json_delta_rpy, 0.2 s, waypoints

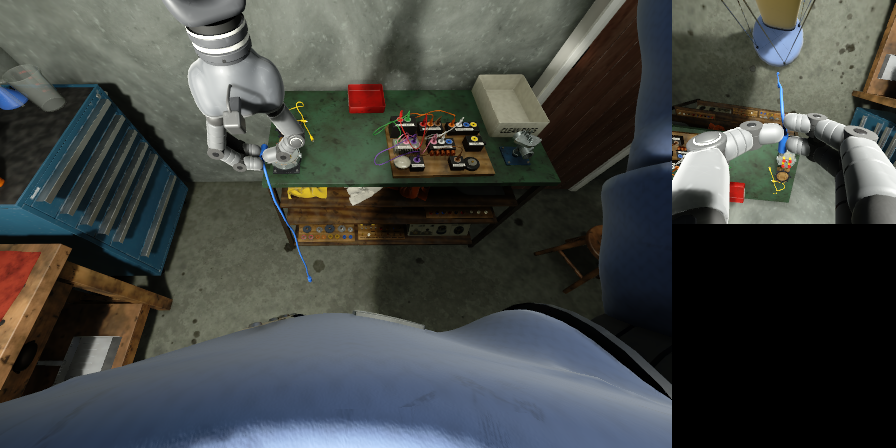R 423 121 1400, 0 1 -100, -9 100 1, 0, tips 0 -12 159, 15 9 160, -15 13 161. Base. Head 0 62. Camera 121 -3 1738, 47 0 -88, 0 -100 0

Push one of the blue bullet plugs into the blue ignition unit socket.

{"arm": {"position": {"x": 0.0, "y": 0.1, "z": 0.4}, "thumb": {"thumb_x": 0.0, "thumb_y": 5.4, "thumb_z": -3.3}, "index": {"index_x": 0.0, "index_y": -3.0, "index_z": -1.8}, "middle": {"middle_x": 0.0, "middle_y": -7.1, "middle_z": -3.3}}}
